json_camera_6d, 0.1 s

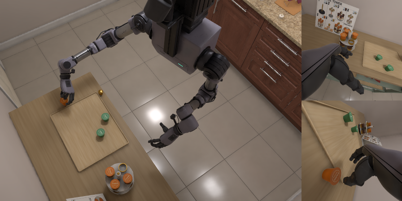R -545 -9 1753, -48 74 47, 66 66 -36, 57, tips 15 11 125, 24 83 125, 5 83 126, -11 40 66, -27 38 59. L 31 181 1518, -54 -9 84, 48 -84 23, 96, tips 15 12 123, 26 -105 124, 5 -106 125, -16 -106 122, -40 -102 103. Base. Camera 1614, 2 -50 -87
{"right": {"position": [-0.545, -0.009, 1.753], "rotation": [0.579, -0.140, 0.803, 0.661, 0.657, -0.363], "gripper": 0.057, "thumb": [0.015, 0.011, 0.125], "index": [0.024, 0.083, 0.125], "middle": [0.005, 0.083, 0.126], "ring": [-0.011, 0.040, 0.066], "little": [-0.027, 0.038, 0.059]}, "left": {"position": [0.031, 0.181, 1.518], "rotation": [-0.687, -0.528, -0.499, 0.485, -0.845, 0.226], "gripper": 0.096, "thumb": [0.015, 0.012, 0.123], "index": [0.026, -0.105, 0.124], "middle": [0.005, -0.106, 0.125], "ring": [-0.016, -0.106, 0.122], "little": [-0.040, -0.102, 0.103]}, "base": [0.000, 0.000, 0.000]}

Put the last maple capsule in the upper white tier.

{"right": {"position": [-0.546, -0.010, 1.753], "rotation": [0.579, -0.140, 0.803, 0.661, 0.657, -0.363], "gripper": 0.057, "thumb": [0.015, 0.011, 0.125], "index": [0.024, 0.083, 0.125], "middle": [0.005, 0.083, 0.126], "ring": [-0.011, 0.040, 0.066], "little": [-0.027, 0.038, 0.059]}, "left": {"position": [0.031, 0.181, 1.518], "rotation": [-0.687, -0.528, -0.500, 0.485, -0.845, 0.227], "gripper": 0.096, "thumb": [0.015, 0.012, 0.123], "index": [0.026, -0.105, 0.124], "middle": [0.005, -0.106, 0.125], "ring": [-0.016, -0.106, 0.122], "little": [-0.040, -0.102, 0.103]}, "base": [0.000, 0.000, 0.000]}
